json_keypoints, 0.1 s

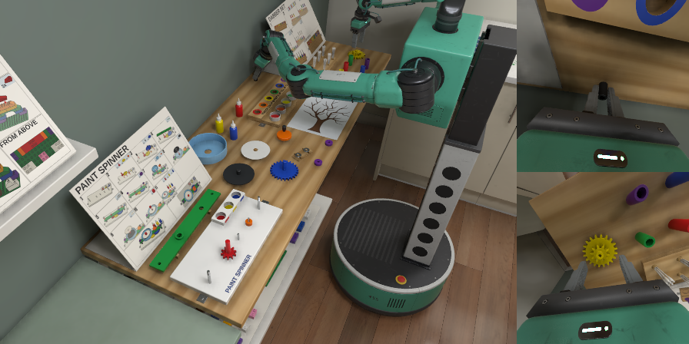R 446 -505 74, 0 0 -100, 19 98 0, 62. L 784 -82 28, 39 0 -92, -1 100 0, 17. Base. Camera -9 1470 1050, 33 -65 -68, -89 -45 0
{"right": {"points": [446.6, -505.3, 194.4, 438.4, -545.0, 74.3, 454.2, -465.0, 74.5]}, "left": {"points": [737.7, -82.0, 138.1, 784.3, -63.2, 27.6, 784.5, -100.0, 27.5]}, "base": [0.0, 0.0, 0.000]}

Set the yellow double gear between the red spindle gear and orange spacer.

{"right": {"points": [445.0, -510.4, 173.0, 438.2, -550.2, 52.9, 450.7, -469.6, 53.1]}, "left": {"points": [737.7, -81.4, 168.1, 784.6, -71.0, 57.7, 784.7, -91.1, 57.7]}, "base": [0.1, 0.0, 0.000]}
